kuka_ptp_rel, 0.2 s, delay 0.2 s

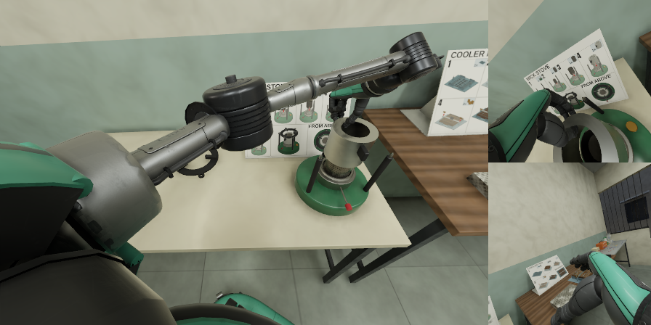R joints -14 27 83 132 91 -72 31, 301 -483 469, 76 49 -43, 65 -63 43, 96, tips 15 -12 123, 21 106 124, 4 106 125, -13 107 122, -28 104 102. L joints 87 -2 -73 46 37 -100 89, 643 38 262, -5 -1 -100, -64 -76 4, 13, tips 15 -33 124, 24 -61 125, 7 -60 124, -10 -43 56, -22 -42 51. Torso joints 283. Base. Head 30 43. Camera 108 41 597, 57 37 -73, 50 -87 -4

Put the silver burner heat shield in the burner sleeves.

R: PTP_REL {A1 -0.02, A2 -0.12, A3 -0.01, A4 0.08, A5 -0.01, A6 0.00, A7 -0.06}
L: PTP_REL {A1 -0.56, A2 -0.12, A3 -4.09, A4 -1.02, A5 2.69, A6 2.93, A7 1.70}
L: GRIP(0.0)
